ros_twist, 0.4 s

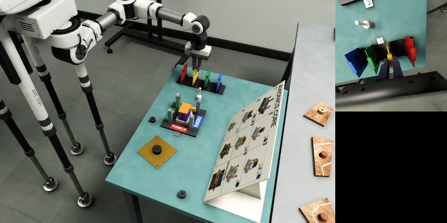R 671 315 97, 0 0 -100, -100 2 0, 11. Base. Camera 915 -693 884, -25 64 -73, 93 36 -1

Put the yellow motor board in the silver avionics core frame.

twist: {linear: {x: 0.007, y: -0.055, z: 0.179}, angular: {x: 0.00, y: -0.01, z: -0.42}}
gripper: {position: 0.000}
cmd_vel: {linear: {x: 0.000, y: 0.000}, angular: {z: 0.000}}
